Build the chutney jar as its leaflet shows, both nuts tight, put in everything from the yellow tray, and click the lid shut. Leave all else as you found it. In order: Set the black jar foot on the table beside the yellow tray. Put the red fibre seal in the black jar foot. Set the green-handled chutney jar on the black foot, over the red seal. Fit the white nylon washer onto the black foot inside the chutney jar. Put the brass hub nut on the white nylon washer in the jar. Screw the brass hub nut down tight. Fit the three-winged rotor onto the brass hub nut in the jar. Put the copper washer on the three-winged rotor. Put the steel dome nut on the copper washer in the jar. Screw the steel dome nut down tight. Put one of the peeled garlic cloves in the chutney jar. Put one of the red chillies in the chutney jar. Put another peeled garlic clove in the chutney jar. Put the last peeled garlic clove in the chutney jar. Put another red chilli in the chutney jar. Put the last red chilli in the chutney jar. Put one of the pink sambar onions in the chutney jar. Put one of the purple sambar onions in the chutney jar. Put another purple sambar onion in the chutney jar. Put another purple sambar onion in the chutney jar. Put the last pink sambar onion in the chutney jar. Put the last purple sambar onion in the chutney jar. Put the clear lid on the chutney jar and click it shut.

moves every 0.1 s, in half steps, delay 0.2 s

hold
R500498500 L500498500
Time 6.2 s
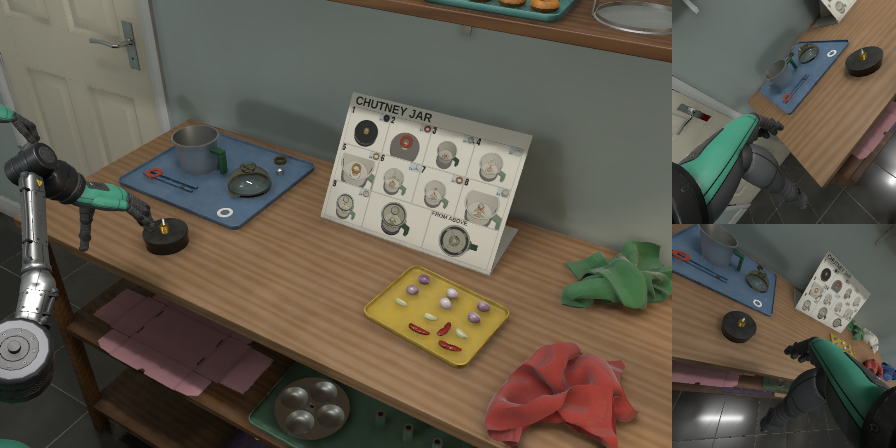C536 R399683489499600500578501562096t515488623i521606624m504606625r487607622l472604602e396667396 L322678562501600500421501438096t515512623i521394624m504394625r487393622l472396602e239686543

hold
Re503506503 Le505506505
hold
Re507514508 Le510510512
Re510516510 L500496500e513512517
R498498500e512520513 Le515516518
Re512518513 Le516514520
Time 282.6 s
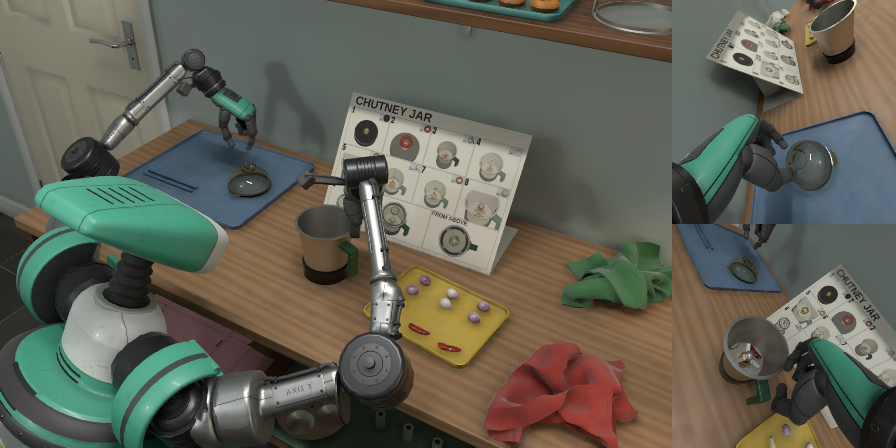C536 R518690496500600500500500600011t518529606i518566608m506543573r490541563l479539558e519681395 L447689591500600500403500523016t515475624i515432625m506456574r490460566l479461560e369683554

R568550449r500500502
R552568460500498500500
R532576476500498500500
R517576487
R507564495
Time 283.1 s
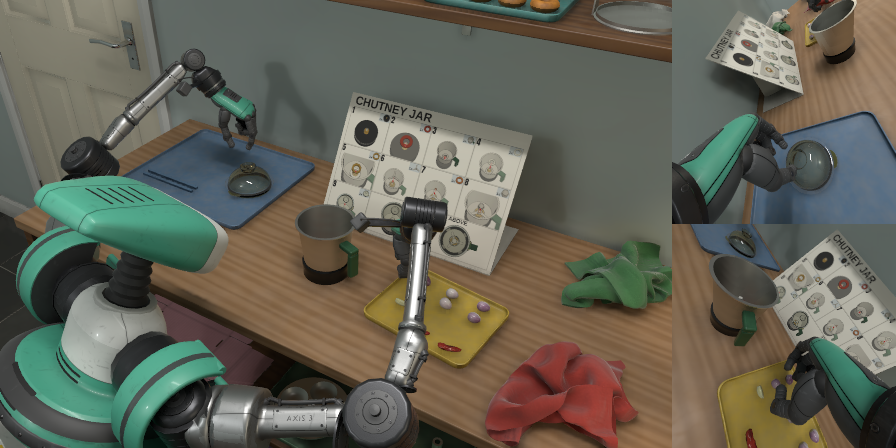C536 R537704482500600500496500600013t518527606i518567608m506543574r490540566l479539560e519690383 L447689591500600500403500523016t515475624i515432625m506456574r490460566l479461560e369683554

R502548498
R498526500
hold
hold
hold
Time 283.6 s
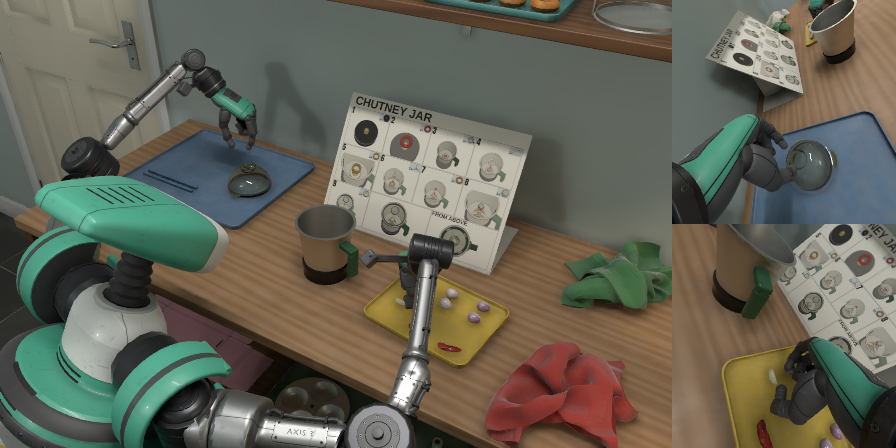C536 R538717481500600500496500600013t518527606i518567608m506543574r490540566l479539560e519694381 L447689591500600500403500523016t515475624i515432625m506456574r490460566l479461560e369683554

hold
R495514505e500496500
R488526508t500503500i500497500
R490532506t500505500i500495500
R495530503i500495500
R498520500t500503500i501495500
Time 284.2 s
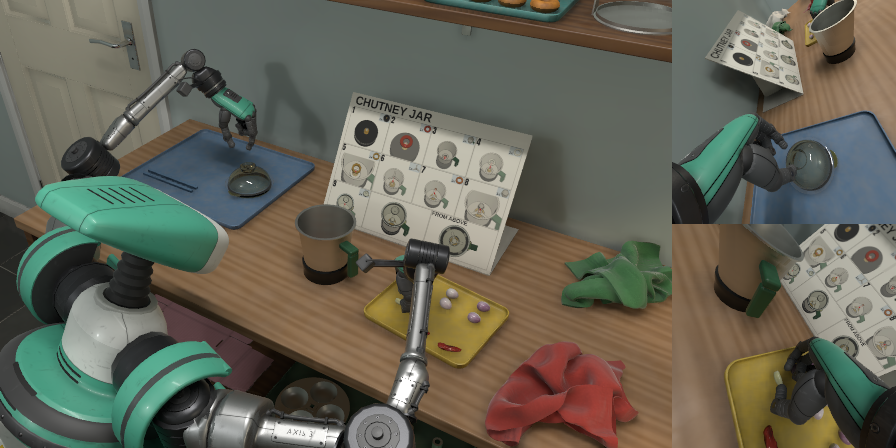C536 R537722482500600500496500600009t518529606i518564608m506543574r490540566l479539560e519695380 L447689591500600500403500523016t515475624i515432625m506456574r490460566l479461560e369683554

Ri501495500
Rt500502500i501495500
Rt500499499i500499499
Rt500501498i500498498m500500498r500500499l500501499
Rt501504498i500497498m500500497r500500497l501500497
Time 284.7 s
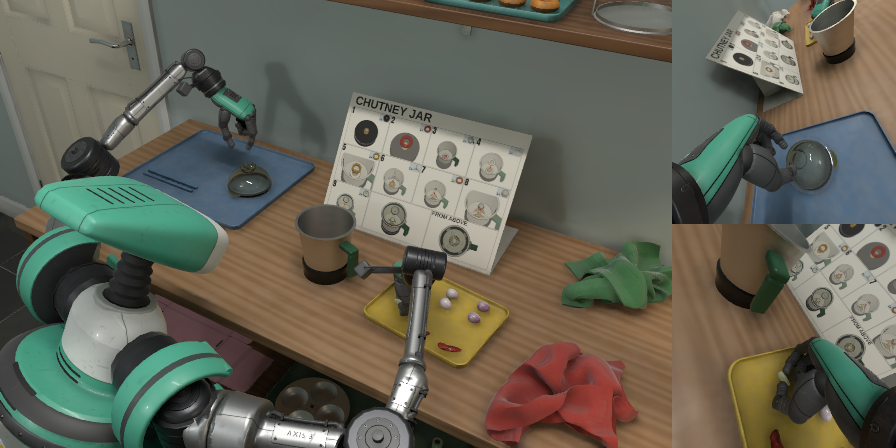C536 R537724483500600500496500600004t517532606i519559608m506543574r490540566l479539560e519696380 L447689591500600500403500523016t515475624i515432625m506456574r490460566l479461560e369683554

Rt501505498i500496499m500500497l501500497
Rt501505499i501495499m500500497r500500497l501500497
Rm500500497r500500497l501500497
Rt501505498i501494498m500500497
Rm500500497r500500497l500500498
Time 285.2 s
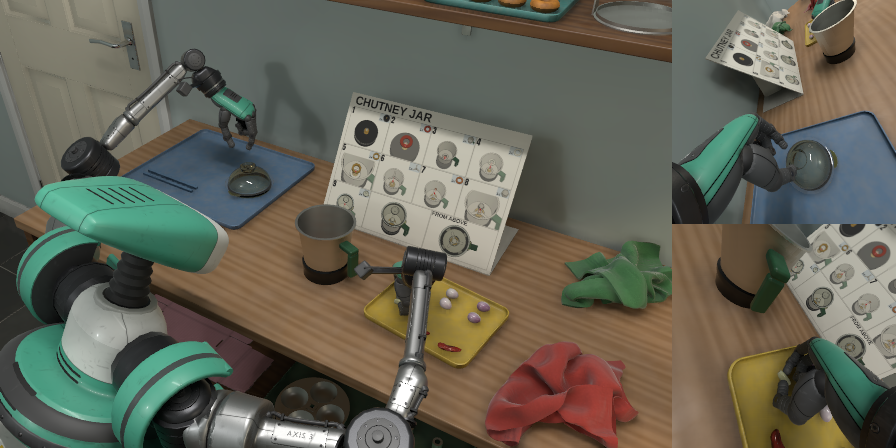C536 R537724483500600500496500600002t518534605i519558607m506543570r490540562l479539556e519696379 L447689591500600500403500523016t515475624i515432625m506456574r490460566l479461560e369683554

Rm500500497l500500498
hold
R500490500m500500497r500501498l500501498
R500470500
R498440502
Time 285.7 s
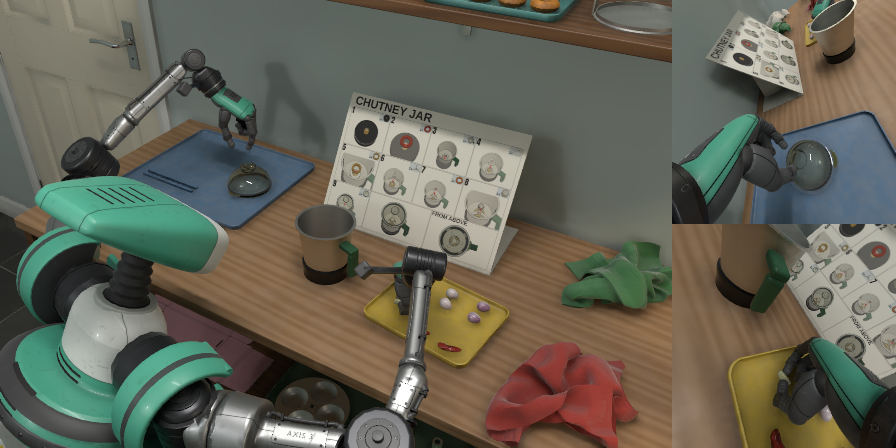C536 R537724482500600500496500600000t518535605i519557607m506543565r490540558l479539553e519696380 L447689591500600500403500523016t515475624i515432625m506456574r490460566l479461560e369683554

R494412501t500505499i501494498m500501499r499501499l500501499
R484398509500498500500e502462529
R469398522500494500500e501454541
R449410536500492500500m500501499r500502499l500501500
R430426550500490500500
